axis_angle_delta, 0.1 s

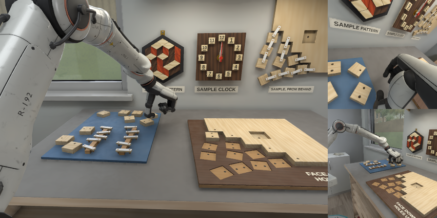R 704 -427 57, 15 4 -99, 33 -95 2, 29, tips 23 32 155, 23 101 157, 9 61 105, -14 58 94, -30 56 84. Base. Camera -145 -185 389, 90 -28 -32, -30 -95 -1

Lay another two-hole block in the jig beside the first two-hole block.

position: 4.3 3.2 0.0; rotation: 0.02 -0.05 1.00 9.0; gripper: 2.9; thumb: 0.0 0.0 0.0; middle: 0.0 0.0 0.0; ring: 0.0 0.0 -0.1; little: 0.0 0.0 -0.1
base: 0.0 0.0 0.0
